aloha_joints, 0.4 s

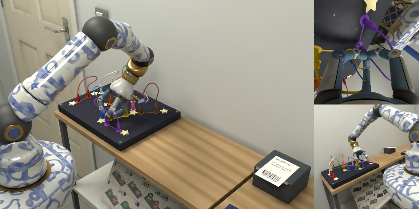R joints 14 51 32 86 -7 86 -150, 428 94 68, -64 14 -76, -74 15 65, 1, tips 0 -7 130, 9 4 133, -8 4 133. Torso joints 544. Base. Camera -247 -901 788, 59 64 -50, 72 -69 -2
[0.250, 0.889, 0.556, 1.504, -0.115, 1.501, -2.623, 0.01, 0.000, -0.007, 0.130, 0.009, 0.004, 0.133, -0.008, 0.004, 0.133, 0.544, 0.000, 0.000, 0.000]

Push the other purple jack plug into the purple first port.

[0.254, 0.842, 0.557, 1.573, -0.135, 1.406, -2.614, 0.00, 0.000, -0.003, 0.128, -0.002, -0.001, 0.125, 0.004, -0.003, 0.124, 0.544, 0.000, 0.000, 0.000]
